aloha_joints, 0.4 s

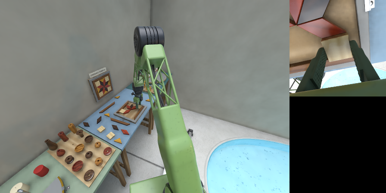R joints -6 40 112 0 28 -46, 793 77 39, 0 0 -100, 79 -62 0, 48. Torso joints 554. Base. Head -12 36. Camera 26 176 721, 79 -17 -58, -21 -98 0
[-0.104, 0.696, 1.951, 0.004, 0.496, -0.803, 0.46, 0.554, 0.000, 0.000, 0.000, -0.212, 0.621]

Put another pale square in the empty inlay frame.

[-0.104, 0.709, 1.955, 0.004, 0.479, -0.803, 0.39, 0.554, 0.000, 0.000, 0.000, -0.210, 0.622]
